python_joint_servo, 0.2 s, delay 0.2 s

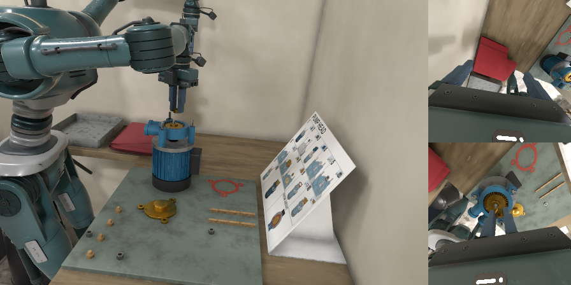R joints 100 20 -91 104 -80 90 -149, 397 -22 272, 0 0 -100, 79 -61 0, 18. L joints -25 130 31 92 125 -89 20, 440 373 396, 0 0 -100, 0 -100 0, 110. Torso joints 466. Base. Camera 394 -969 553, 12 92 -38, 99 -10 8
right.servo_j([1.752, 0.354, -1.587, 1.809, -1.392, 1.579, -2.600])
right.gripper.move(0.018)
left.servo_j([-0.440, 2.261, 0.538, 1.598, 2.184, -1.548, 0.355])
left.gripper.move(0.110)
torso.move(0.466)
base.move(0.000, 0.000, 0.000)

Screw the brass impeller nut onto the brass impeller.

right.servo_j([1.734, 0.338, -1.594, 1.821, -1.405, 1.560, -2.584])
right.gripper.move(0.010)
left.servo_j([-0.440, 2.260, 0.538, 1.598, 2.183, -1.547, 0.354])
